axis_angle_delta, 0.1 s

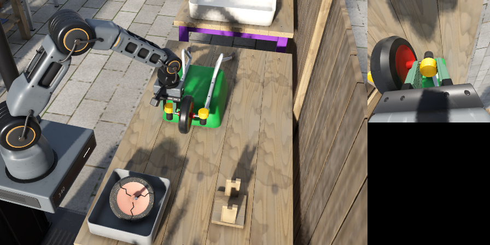R 406 348 155, 0 0 -100, -100 -2 0, 34. Camera 722 -634 1026, -19 71 -68, 96 27 1

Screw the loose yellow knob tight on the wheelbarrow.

position: 0.0 0.0 0.0; rotation: 0.00 0.00 -1.00 27.5; gripper: 2.3
